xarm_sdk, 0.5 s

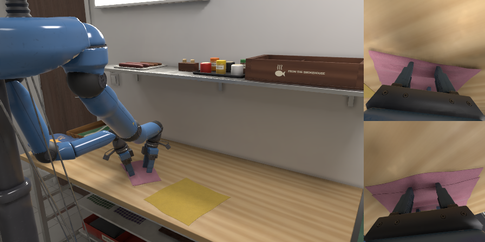R 576 -15 18, -21 13 -97, -55 -84 0, 56. L 500 39 19, 21 -14 -97, 55 83 0, 54. Base. Camera -516 -936 724, 80 51 -30, 53 -85 -2
right.set_servo_cartesian([576.2, -15.5, 17.6, 179.9, 14.3, -33.2])
right.set_gripper_position(509)
left.set_servo_cartesian([500.0, 38.5, 19.2, -179.8, 14.4, 146.4])
left.set_gripper_position(492)
base.move(0.0, 0.0, 0.0)

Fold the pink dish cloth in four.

right.set_servo_cartesian([576.0, -15.5, 13.4, 180.0, 14.4, -33.1])
left.set_servo_cartesian([499.2, 39.3, 13.6, -179.8, 14.4, 146.4])
base.move(0.0, 0.2, 0.0)
